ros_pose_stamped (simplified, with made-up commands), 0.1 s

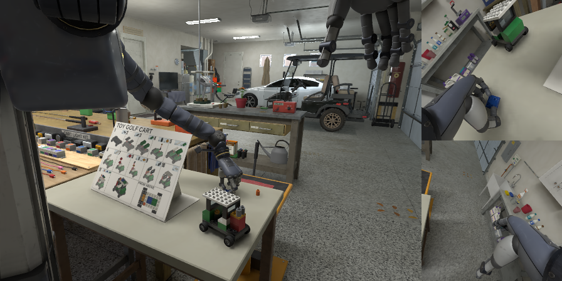R 443 -316 485, 0 0 -100, 100 0 0, 96, tips 15 -12 123, 21 106 124, 4 106 125, -13 107 122, -28 104 102. L 509 201 12, 0 0 -100, -15 99 0, 15, tips 17 -25 107, 17 -67 108, 6 -44 66, -10 -42 59, -22 -41 53. Base. Camera 83 -595 458, 39 89 -25, 92 -40 1
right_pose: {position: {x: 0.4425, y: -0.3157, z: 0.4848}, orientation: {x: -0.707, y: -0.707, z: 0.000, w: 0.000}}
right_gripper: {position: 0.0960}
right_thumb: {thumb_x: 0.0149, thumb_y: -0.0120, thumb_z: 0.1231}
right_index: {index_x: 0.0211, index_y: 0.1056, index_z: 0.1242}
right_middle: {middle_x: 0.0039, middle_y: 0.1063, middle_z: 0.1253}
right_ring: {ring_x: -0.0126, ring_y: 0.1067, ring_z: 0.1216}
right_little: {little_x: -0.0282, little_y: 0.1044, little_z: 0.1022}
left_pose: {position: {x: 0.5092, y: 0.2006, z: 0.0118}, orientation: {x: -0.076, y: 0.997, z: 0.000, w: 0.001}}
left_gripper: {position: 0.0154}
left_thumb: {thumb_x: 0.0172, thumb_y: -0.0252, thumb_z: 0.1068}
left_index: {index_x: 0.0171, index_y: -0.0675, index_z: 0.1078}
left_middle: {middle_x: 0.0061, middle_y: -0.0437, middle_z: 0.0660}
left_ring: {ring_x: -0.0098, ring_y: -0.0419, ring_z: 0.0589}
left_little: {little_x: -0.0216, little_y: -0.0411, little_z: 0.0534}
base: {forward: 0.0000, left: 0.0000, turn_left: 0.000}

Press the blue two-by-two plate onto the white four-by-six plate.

right_pose: {position: {x: 0.4423, y: -0.3157, z: 0.4852}, orientation: {x: -0.707, y: -0.707, z: 0.000, w: 0.000}}
left_pose: {position: {x: 0.5074, y: 0.1969, z: 0.0457}, orientation: {x: -0.071, y: 0.997, z: 0.000, w: 0.000}}
left_gripper: {position: 0.0004}
left_thumb: {thumb_x: 0.0172, thumb_y: -0.0312, thumb_z: 0.1047}
left_index: {index_x: 0.0181, index_y: -0.0615, index_z: 0.1058}
left_middle: {middle_x: 0.0061, middle_y: -0.0447, middle_z: 0.0640}
left_ring: {ring_x: -0.0098, ring_y: -0.0424, ring_z: 0.0573}
left_little: {little_x: -0.0216, little_y: -0.0421, little_z: 0.0514}
base: {forward: -0.0002, left: 0.0000, turn_left: 0.000}
